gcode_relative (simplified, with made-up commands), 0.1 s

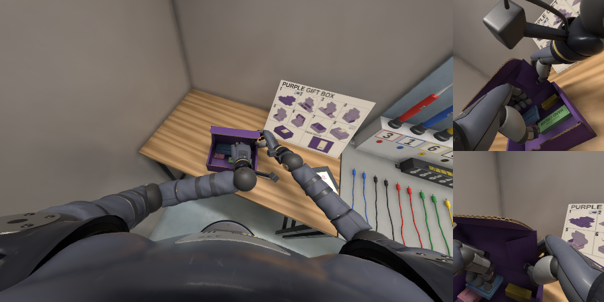R 546 -82 129, 29 67 -68, 93 -4 36, 0, tips 15 45 120, 22 60 125, 5 59 125, -11 58 122, -28 59 109. L 446 -33 135, 32 10 -94, -95 3 -32, 48, tips 15 -16 124, 21 -79 126, 4 -79 125, -12 -78 121, -27 -80 109. Base. Head 5 59. Camera 117 6 723, 52 4 -86, 9 -100 0

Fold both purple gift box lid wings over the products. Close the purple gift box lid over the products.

T2 G91 G1 X8.5 Y-3.9 Z-15.3 A0.2 B2.3 C0.1 S44.4
T2 M100 (thumb) 0.0 -0.9 0.1
T2 M100 (index) 0.0 1.1 0.0
T2 M100 (little) 0.1 0.3 -1.0
